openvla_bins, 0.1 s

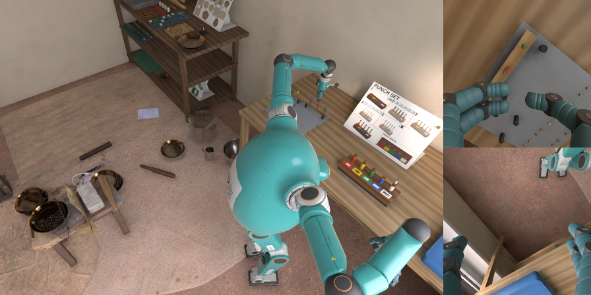R 571 399 1073, 0 66 75, -7 -75 66, 126, tips 0 -75 146, 12 74 147, -12 74 147. L 590 -298 1845, 1 62 78, -33 74 -59, 17, tips 0 18 129, 12 -16 131, -12 -16 130. Base. Camera 1306, 0 -66 -75

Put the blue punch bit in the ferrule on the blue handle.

128 128 128 128 128 128 255 128 128 128 128 128 128 128 128 128 123 120 141 128 128 128 34 128 128 128 128 128 128 128 128 128 128 128 128
